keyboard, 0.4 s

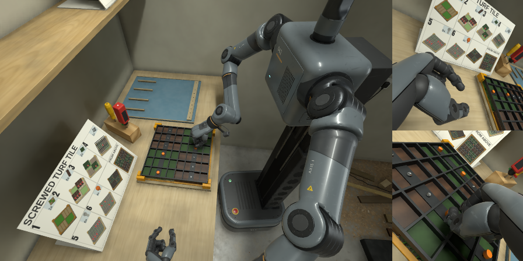R 10 816 585, -7 100 -1, -99 -7 -14, 0, tips 38 61 107, 25 44 61, 6 40 65, -13 37 60. L -103 717 152, 12 41 91, 98 -18 -5, 11, tips 17 -27 123, 25 -65 125, 6 -44 75, -13 -40 67. Base. Camera 1726, 0 77 63, 100 0 0

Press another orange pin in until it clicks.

R> d1 f18 s1 thumb -1 2 -3
